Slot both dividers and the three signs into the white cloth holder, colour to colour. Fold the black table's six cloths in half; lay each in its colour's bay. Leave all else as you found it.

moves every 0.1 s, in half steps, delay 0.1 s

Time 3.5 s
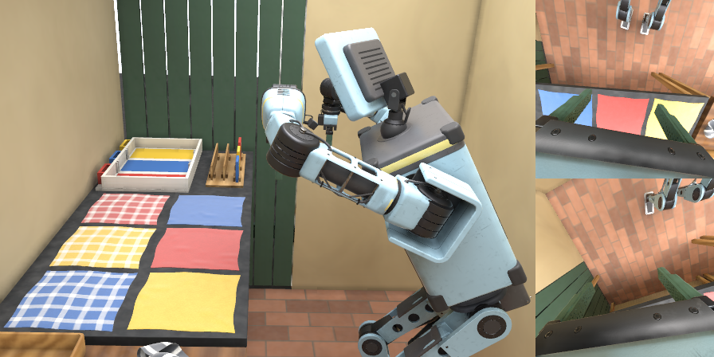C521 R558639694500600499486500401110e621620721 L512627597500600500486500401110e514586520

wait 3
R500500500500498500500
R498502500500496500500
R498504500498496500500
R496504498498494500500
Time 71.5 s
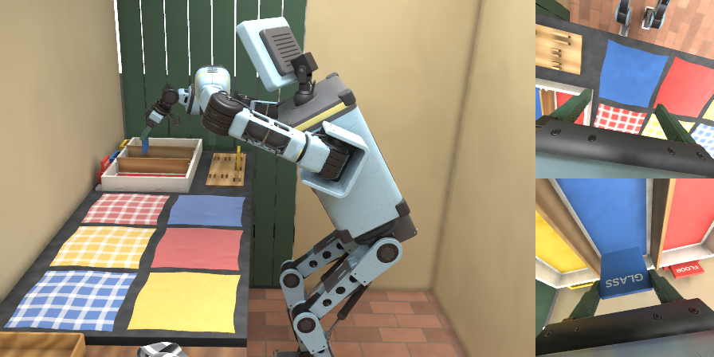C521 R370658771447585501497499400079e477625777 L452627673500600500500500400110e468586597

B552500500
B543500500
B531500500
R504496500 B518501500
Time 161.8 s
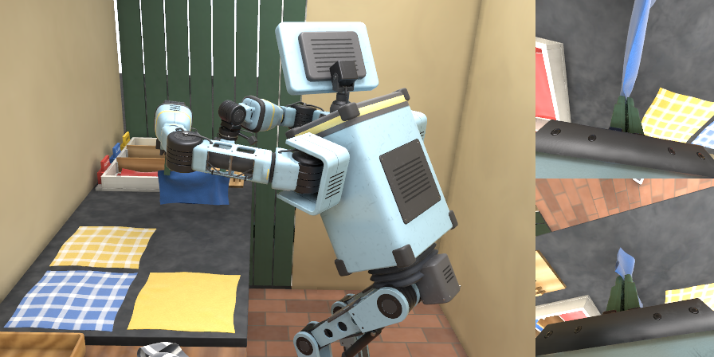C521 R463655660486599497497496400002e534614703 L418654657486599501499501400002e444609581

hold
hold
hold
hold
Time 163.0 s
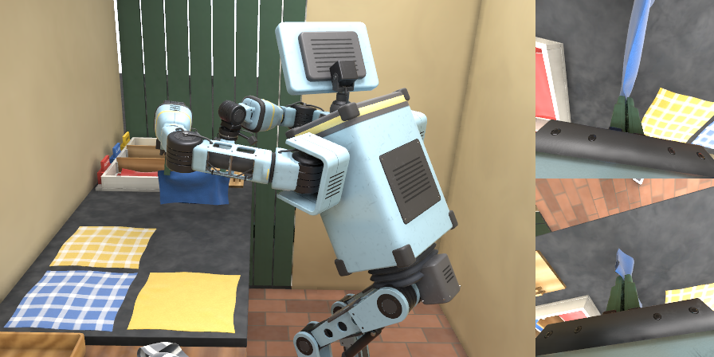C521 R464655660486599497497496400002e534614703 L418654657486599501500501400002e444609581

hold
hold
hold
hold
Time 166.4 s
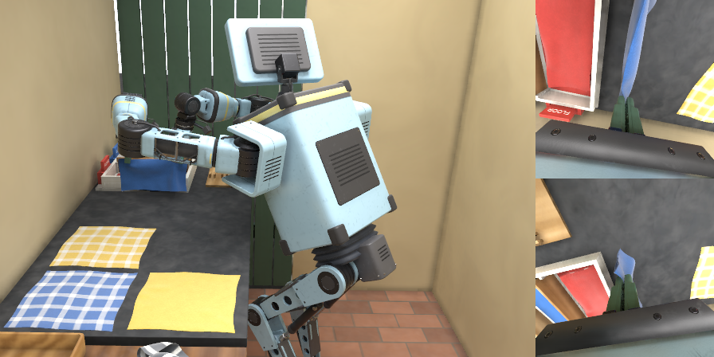C521 R421655690486599496498496400002e491614733 L375654686486599501500501400002e401609611

B529503500
B517502500
B506500500
B503496500
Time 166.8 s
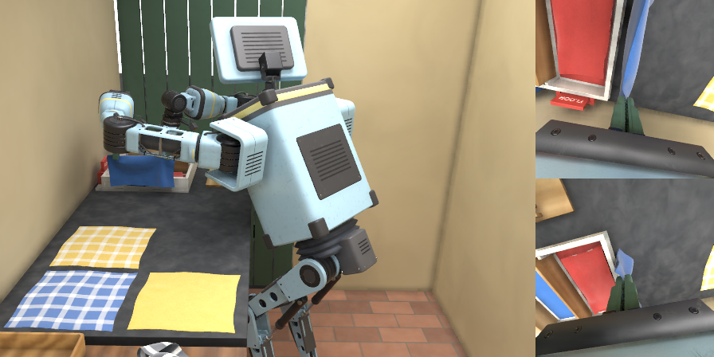C521 R409655698486599496498496400002e480614741 L363654694487599501500501400002e390609619

B507490500
B514483500
B520478499
B524474499
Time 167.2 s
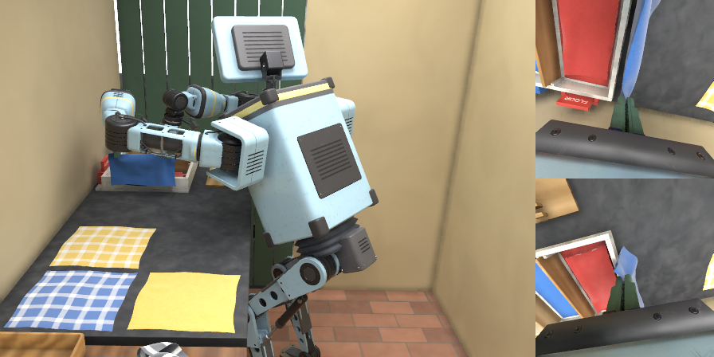C521 R410654702486599497498497400002e480614746 L364653698486599502500502400002e391609623

B526470500
B528467500
B529465500
B530465499
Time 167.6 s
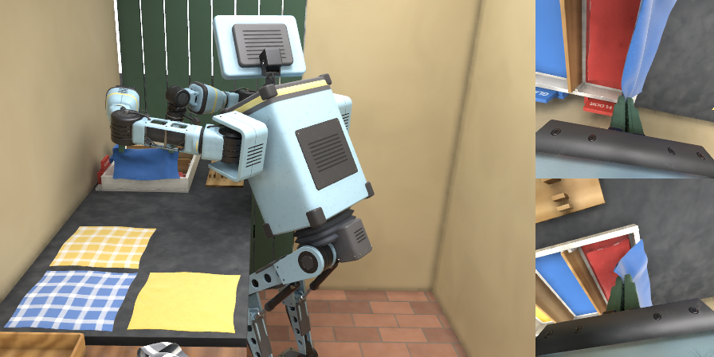C521 R410655720486599497497496400002e480614763 L364654716486599501500501400002e391609641

B530466499
B529467499
B526469500
B523473500
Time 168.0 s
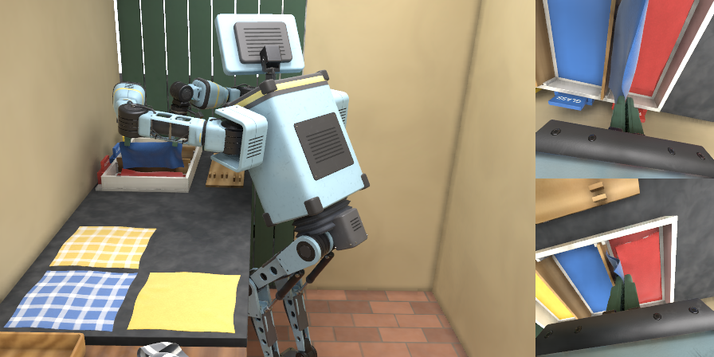C521 R410655740486599497497496400002e481614783 L365654737486599501499501400002e391609661

B519478500
B515483500
B510488500
B505494500
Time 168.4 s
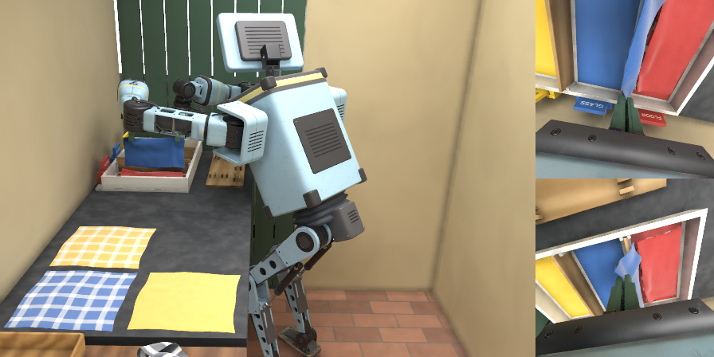C521 R411655754486599496497496400002e481614797 L365654750486599501499501400002e391609675

hold
hold
hold
hold
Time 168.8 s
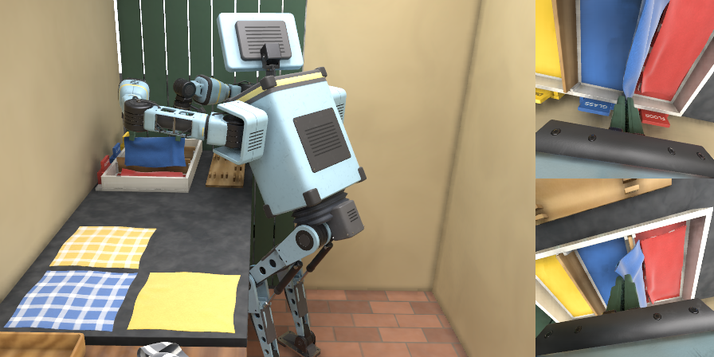C521 R411655755486599497497496400002e481614798 L365654752486599501499501400002e391609676

hold
hold
hold
hold
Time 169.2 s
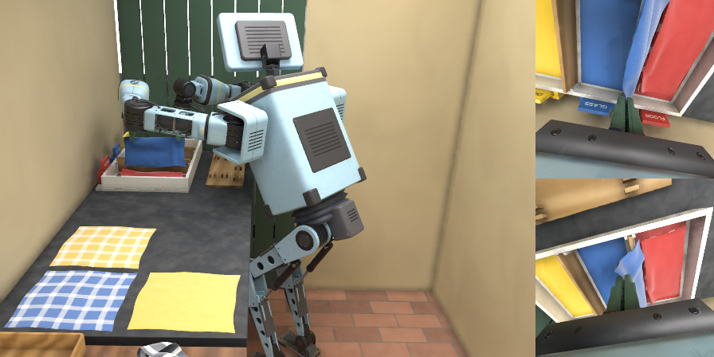C521 R411655756486599497497496400002e481614798 L365654752486599501499501400002e391609676

hold
hold
hold
hold
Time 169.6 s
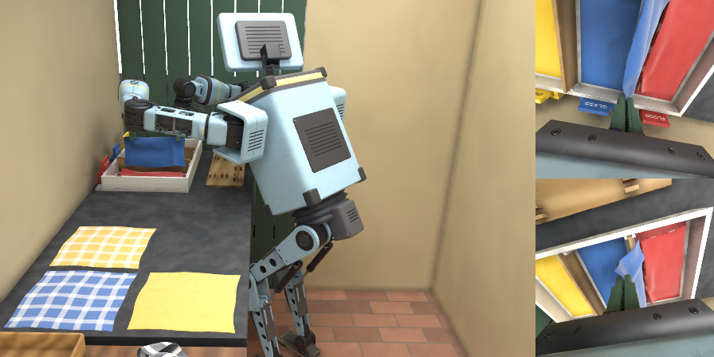C521 R411655756486599497497496400002e481614798 L365654752486599501499501400002e391609676

hold
R500504504 L500504504
R499510510 L499510510
R499516516 L499516520
R498520522 L498520526
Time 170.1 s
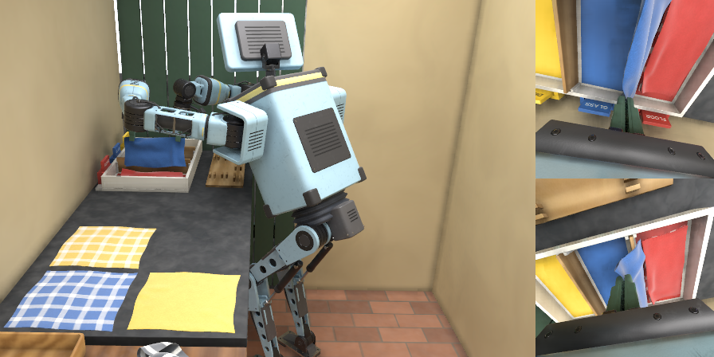C521 R411656756486599497497496400002e481615799 L365655753486599501499501400002e391609677

R498524524 L498522526
R498524524500498500500 L498522526
R498524522 L498524526502500502500
R498524524 L498524528
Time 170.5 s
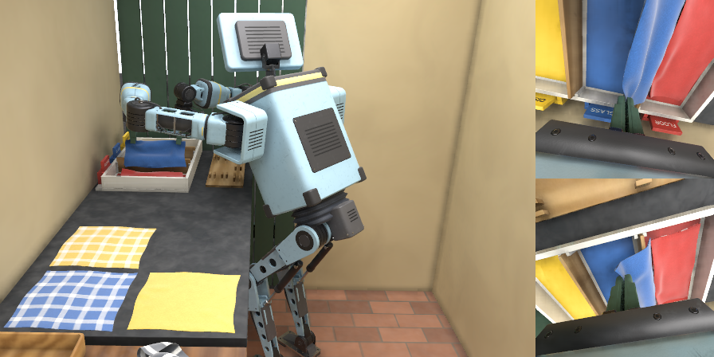C521 R410661761486599497498496400002e482618802 L364659759486599501499501400002e392611683

R498524522 L498522526
R498522522500500502500 L498522526
R498524522 L498524524
R499524520 L498524522
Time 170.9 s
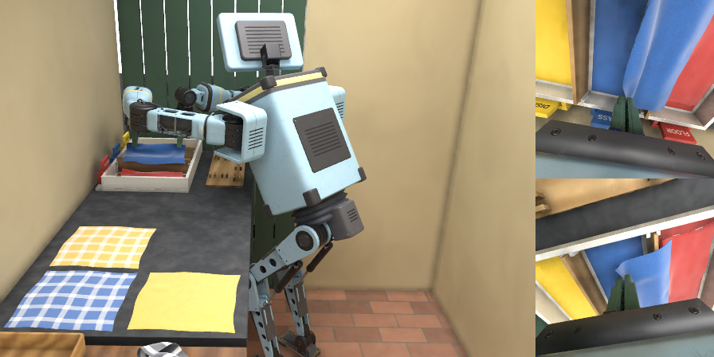C521 R410666766486599497498496400002e484621805 L364664764486599502499502400002e393613689

R499524518 L499524520
R501524518 L499524518
R501526518 L501526518
R501526516500498500500 L501526518
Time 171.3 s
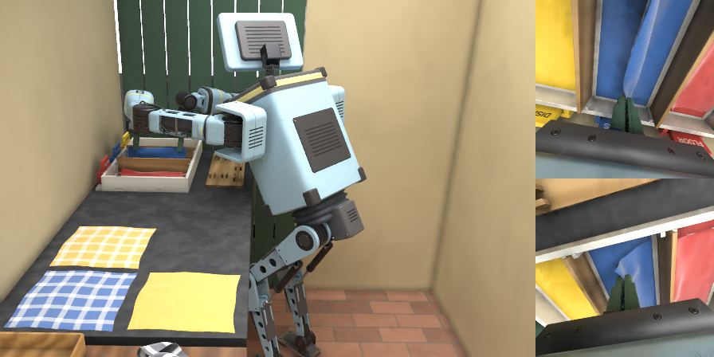C521 R410671771485599497498497400002e486624807 L364670769486599502499502400002e394616694

R499526516 L499524518
R499524516 L501524518
R501524516 L501526518
R501524516 L501524518
